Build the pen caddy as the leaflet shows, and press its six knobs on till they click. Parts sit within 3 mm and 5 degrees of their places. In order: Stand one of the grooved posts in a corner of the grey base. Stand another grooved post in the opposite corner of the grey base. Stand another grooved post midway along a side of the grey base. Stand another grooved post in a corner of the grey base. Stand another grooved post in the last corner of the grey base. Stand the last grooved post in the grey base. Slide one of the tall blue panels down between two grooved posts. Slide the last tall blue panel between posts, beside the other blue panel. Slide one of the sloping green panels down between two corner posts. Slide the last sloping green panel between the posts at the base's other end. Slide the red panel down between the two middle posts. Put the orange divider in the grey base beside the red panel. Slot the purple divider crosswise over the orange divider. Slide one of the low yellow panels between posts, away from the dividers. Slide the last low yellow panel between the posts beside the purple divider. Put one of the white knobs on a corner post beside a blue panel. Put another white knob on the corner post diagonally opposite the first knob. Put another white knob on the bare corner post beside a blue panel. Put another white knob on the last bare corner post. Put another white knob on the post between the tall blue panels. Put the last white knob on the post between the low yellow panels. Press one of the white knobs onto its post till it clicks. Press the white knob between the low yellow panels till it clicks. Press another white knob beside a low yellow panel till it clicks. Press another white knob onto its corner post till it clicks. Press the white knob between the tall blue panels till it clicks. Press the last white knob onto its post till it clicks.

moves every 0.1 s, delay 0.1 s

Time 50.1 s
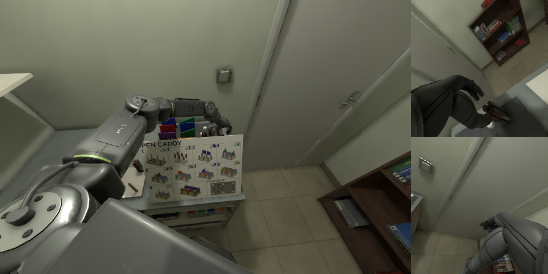C549 R609530313500600500539500592081t513490603i518589604m503590605r489590602l476588586e610502218 L527642380499600500402500480036t513485604i520436605m505437605r492466555l482467550e454567331 E523549

L496511498
L496516498
L498516498500501500500
L498513498
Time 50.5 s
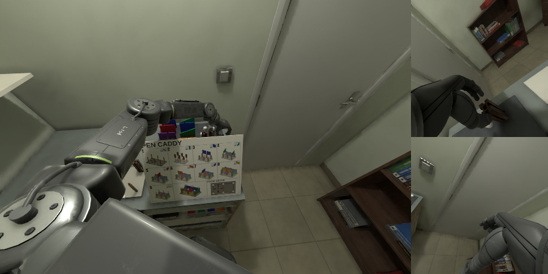C549 R609530313500600500539500592081t513490603i518589604m503590605r489590602l476588586e610502218 L526644379500600499402500481036t513485604i520436605m505437605r492466555l482467550e454570330 E523549

L499508498
hold
hold
L499500499
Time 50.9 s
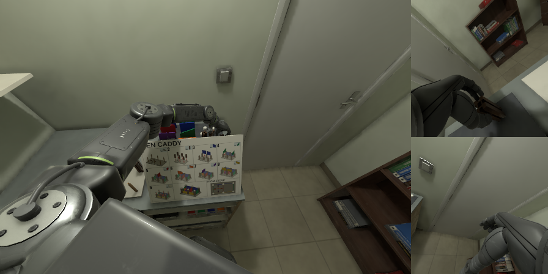C549 R609530313500600500539500592081t513490603i518589604m503590605r489590602l476588586e610502218 L526648379500600499402500482036t513485604i520436605m505437605r492466555l482467550e455573329 E523549

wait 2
Lt500497500i500502500m500503500
Lt500495500i500504500m500505500
Lm500505500
Lt500496500i500504500m500505500
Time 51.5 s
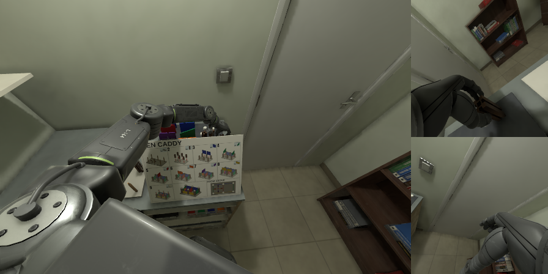C549 R609530313500600500539500592081t513490603i518589604m503590605r489590602l476588586e610502218 L526649379500600499402500482032t513483605i520438605m505439605r492466555l482467550e455573329 E523549

Lt500496500i500504500m500505500
Lt500496500i500504500m500505500
Lt500496500i500504500m500506500
Lt500501500i500504501m500501500
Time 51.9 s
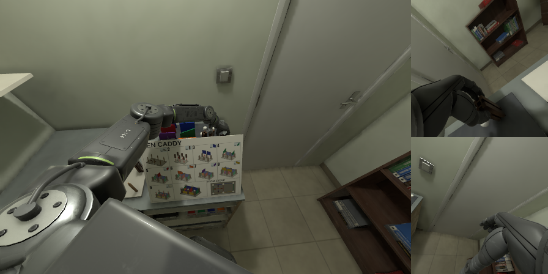C549 R609530313500600500539500592081t513490603i518589604m503590605r489590602l476588586e610502218 L526649379500600499402500482022t513479605i520443605m505444606r492466555l482467550e455573329 E523549

Li500504500m500500499
L499500499i500505500
Lt500493499i500502499m500504499
Lt501487497i499503499m500507498r500500498l500500498
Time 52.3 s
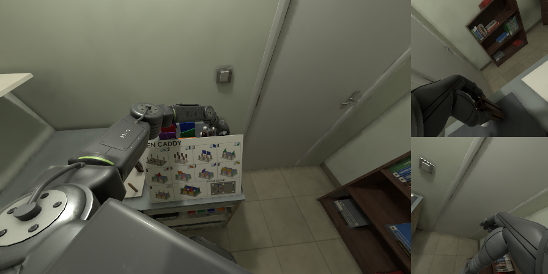C549 R609530313500600500539500592081t513490603i518589604m503590605r489590602l476588586e610502218 L526649379500600500402500482022t513480605i520446606m505445605r492466555l482467550e455573329 E523549

Lt502481495i499505498m500509497
Li499507498r500500497l501500498
Ll501500498
Lt501484496r500500498
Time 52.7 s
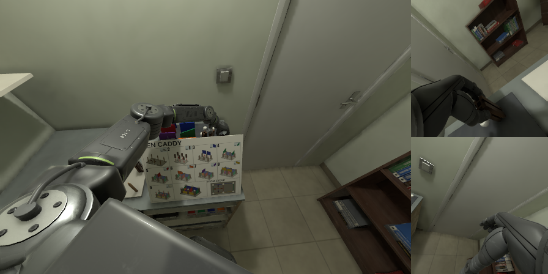C549 R609530313500600500539500592081t513490603i518589604m503590605r489590602l476588586e610502218 L526649379500600500402500482019t513478604i520446605m506446605r492466553l482467548e455573329 E523549

Lr499500498l500500498
Lm499509497r499500498l500500498
hold
Lr500500498l500500498
L499498498
L499490498
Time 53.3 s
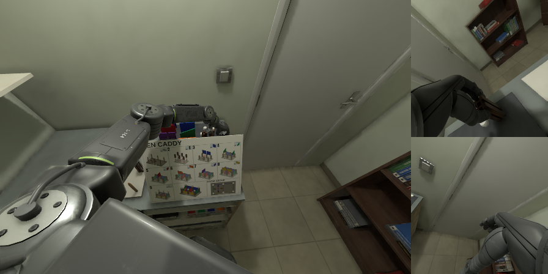C549 R609530313500600500539500592081t513490603i518589604m503590605r489590602l476588586e610502218 L526649379500600500402500482019t513478605i520446605m505447605r491466550l482467545e456573329 E523549

L496480498r500499498l500499499
L486470496e478477504
L472467493e465472503
L455470489e451473499
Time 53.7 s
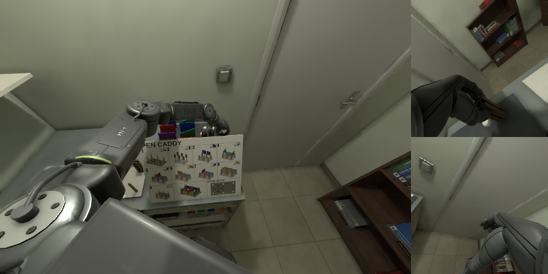C549 R609530313500600500539500592081t513490603i518589604m503590605r489590602l476588586e609502218 L525644379500600500402500482019t513478605i520446605m505447606r492465548l482466544e452570330 E523549

L441476486e442478493
L433481485r500499499l500499499e437483486
L430483484e437487481
L429484484499501500500e440490477
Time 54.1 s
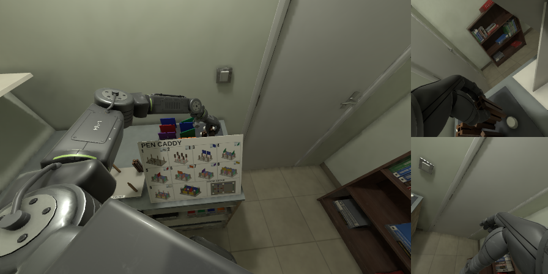C549 R609530313500600500539500592081t513490603i518589604m503590605r489590602l476588586e610502218 L509635376500600500402500482019t513478605i520446605m505447606r492465548l482466543e434561329 E523549

L429484484e443491473
L429485483e445492468
L429484483e448493465
L428485483e453493465
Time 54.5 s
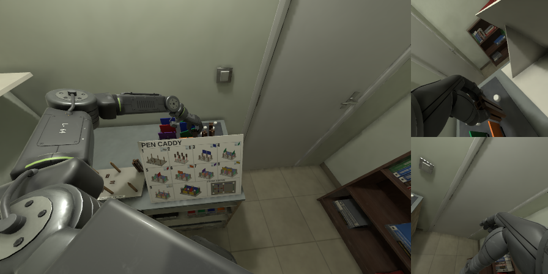C549 R609530313500600500539500592081t513490603i518589604m503590605r489590602l476588586e610502218 L486630371501600500402501482019t513478605i520446605m505447606r492464547l482465543e415557320 E523549

L428484484
L429484484
L429484484500501500500
L430484484
